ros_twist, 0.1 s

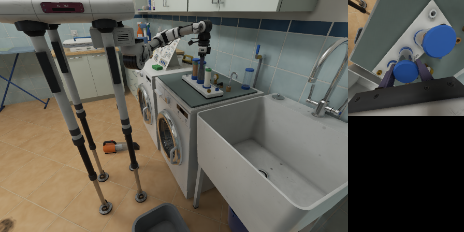R 647 -93 1007, 0 0 -100, 58 81 0, 52. Base. Camera 78 -1023 1307, 31 78 -53, 93 -38 -1

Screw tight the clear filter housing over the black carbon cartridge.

twist: {linear: {x: 0.000, y: 0.000, z: -0.003}, angular: {x: 0.00, y: 0.00, z: -0.42}}
gripper: {position: 0.042}
cmd_vel: {linear: {x: 0.000, y: 0.000}, angular: {z: 0.00}}
